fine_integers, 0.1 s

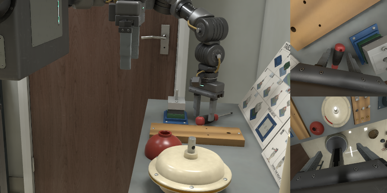R 363 -134 294, 0 0 -100, 0 -100 0, 110. L 559 278 35, -1 0 -100, -76 65 1, 50. Base. Camera 475 -918 444, -9 95 -29, 99 11 4
36295,-13412,29373,-31413,-1,12,11000,55890,27808,3506,13214,-28454,-115,4986,0,0,0

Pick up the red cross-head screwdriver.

36268,-13407,29382,-31413,-2,8,11000,55780,27773,2131,13232,-28495,-8,4986,-2,-1,-2
